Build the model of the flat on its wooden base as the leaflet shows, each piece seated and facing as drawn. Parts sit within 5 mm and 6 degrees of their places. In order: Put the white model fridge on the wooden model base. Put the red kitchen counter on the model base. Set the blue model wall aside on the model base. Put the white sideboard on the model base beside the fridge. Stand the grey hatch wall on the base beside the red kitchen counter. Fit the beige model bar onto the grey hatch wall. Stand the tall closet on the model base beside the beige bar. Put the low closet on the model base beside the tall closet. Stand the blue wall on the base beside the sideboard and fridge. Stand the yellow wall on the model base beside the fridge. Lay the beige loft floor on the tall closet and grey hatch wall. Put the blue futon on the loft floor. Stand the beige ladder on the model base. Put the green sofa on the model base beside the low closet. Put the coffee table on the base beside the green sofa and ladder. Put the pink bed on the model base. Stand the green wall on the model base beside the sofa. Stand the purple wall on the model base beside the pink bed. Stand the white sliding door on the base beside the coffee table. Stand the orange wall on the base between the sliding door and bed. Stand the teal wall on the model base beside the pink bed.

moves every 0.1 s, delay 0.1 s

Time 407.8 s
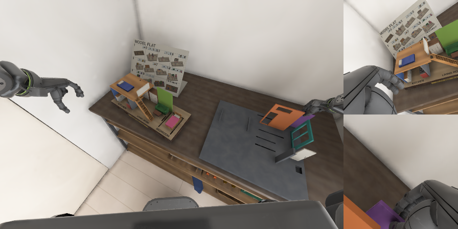C552 R671627353500600500544500590005t513529605i520546605m505548605r492534555l482533550e620559276 L416577325499600500489500401060t513497605i520425605m505425605r492467556l482467550e370547241

Rt499500500i500501500m500495500
Rt500505498i499497498m500499499
Rt501511496i499494497m500497497r500500498l500500499
Rt502517494i498492497m500495496l501500498
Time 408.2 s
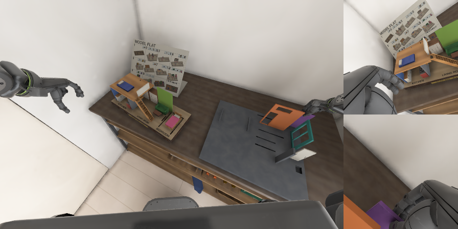C552 R671627353500600500544500590003t513530605i520545605m505545605r492534555l482533550e620559276 L416577325499600500489500401060t513497605i520425605m505425605r492467556l482467550e370547241

Ri498492497r500500497
Rl501500498
Rm499494497r500500498l500500498
Rr500500498l500500498
Rr500500498l500500498
hold
Rr500500498l500501498
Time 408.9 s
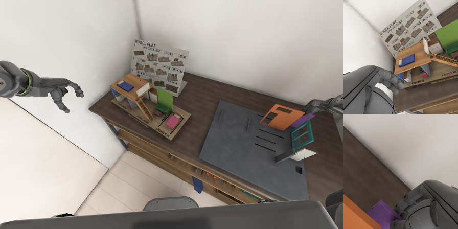C552 R671627353500600500544500590001t513531604i519545605m505545605r492534550l482533545e620559275 L416577325499600500489500401060t513497605i520425605m505425605r492467556l482467550e370547241

R499497499
R499489499
R499478499r500501499l500501499
R497462499
R493448499
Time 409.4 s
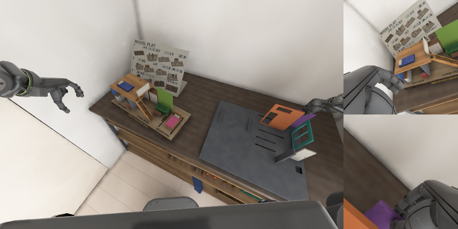C552 R671625353500600499544500590001t513531604i519545605m505545605r492534549l482534544e620557275 L416577325499600500489500401060t513497605i520425605m505425605r492467556l482467550e370547241

R486437500r500501499e511471475 Le500501501
R479431500501501500500
R474428500501501501500
R471428501
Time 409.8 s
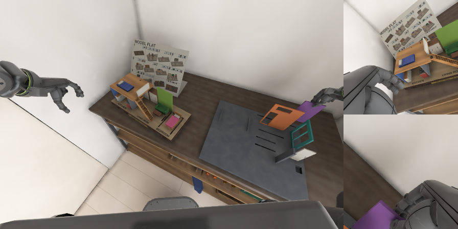C552 R667605353500600500544500590001t513531604i519545605m505545605r492535548l482535543e624548265 L416577325499600500489500401060t513497605i520425605m505425605r492467556l482467550e370547241

R465432501
R457438502501501501500
R445452503501502501500
R436466504
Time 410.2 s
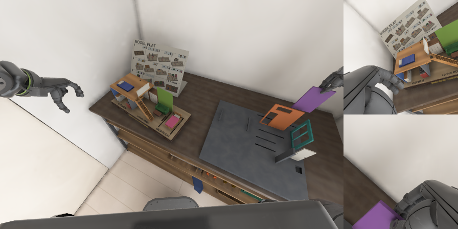C552 R658587354499600501545499590001t513531604i519545605m505545605r492535547l482535543e626545261 L416577325499600500489500401060t513497605i520425605m505425605r492467556l482467550e370547241

R428481505501502501500
R424493505501502501500
R422502505501502501500e498496505
R422507505501502502500e496492511
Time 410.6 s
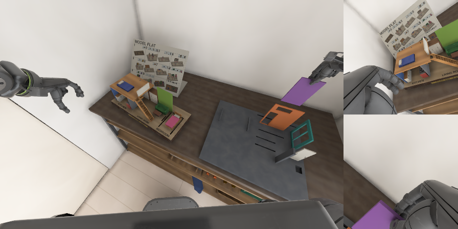C552 R638579356499600502547498588001t513531604i519545605m505545605r492535547l482535543e626545259 L416577325499600500489500401060t513497605i520425605m505425605r492467556l482467550e370547242

R422511505501502502500
R423514505501502502500
R424518505
R425520505501502502500
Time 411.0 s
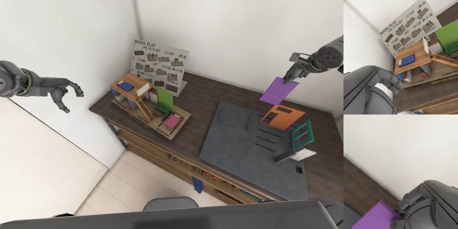C552 R614581358498600504549497587001t513531604i519545605m505545605r492535547l482535543e625543263 L416577325499600500489500401060t513497605i520425605m505425605r492467556l482467550e370547241

R425521505
R425521505501502502500e481487538
R425522504501502502500e476487543
R426522505501502501500e471488546
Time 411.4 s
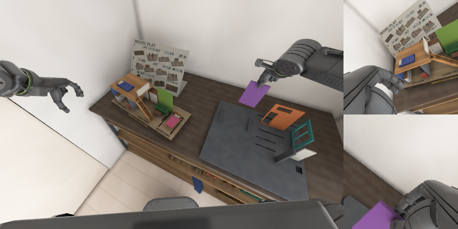C552 R591588360497600505551497586001t513531604i519545605m505545605r492535547l482535543e621540273 L417577325499600500489500401060t513497605i520425605m505425605r492467556l482467550e370547241

R426522505501502501500e466490548
R426522505502502501500
R426522504e454492550
R426521504502502502500e449490548
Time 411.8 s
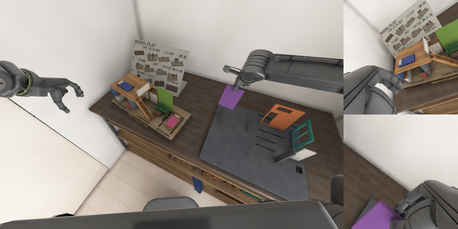C552 R568595362497600506553497585001t513531604i519545605m505545605r492535547l482535543e611536287 L417577325499600500489500401060t513497605i520425605m505425605r492467556l482467550e370547241

R426521504e443488546
R427521505501502502500e436490544
R427521505501502501500e431491540
R427521505502502501500e429495535
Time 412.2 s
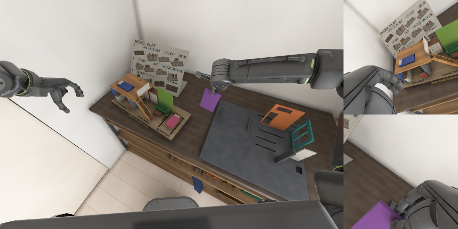C552 R546602364496600508555496583001t513531604i519545605m505545605r492535547l482535543e595533302 L417577325499600500489500401060t513497605i520425605m505425605r492467556l482467550e371547241

R431522504502502501500e431504530
R437524503e438511524
R453528502501501501500
R470530501
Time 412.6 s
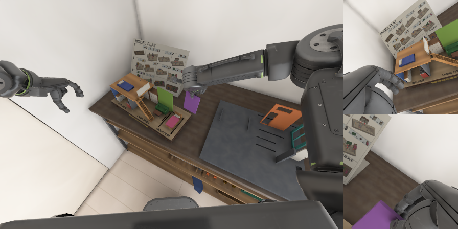C552 R524609366495600509557495582001t513531604i519545605m505545605r492535547l482535543e574533312 L417577325500600500489500401060t513497605i520425605m505425605r492467556l482467550e371547241

R485524500
hold
hold
hold
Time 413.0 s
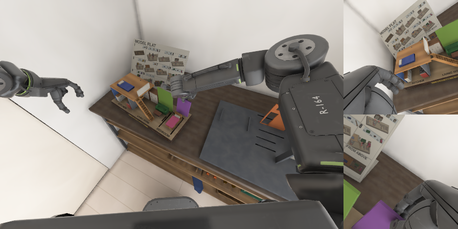C552 R516617366495599509558495582001t513531604i519545605m505545605r492535547l482535543e566538315 L417577325500600500489500401060t513497605i520425605m505425605r492467556l482467550e371547241

hold
hold
hold
hold
R502499499t501514495i499491497m500495498r499501499
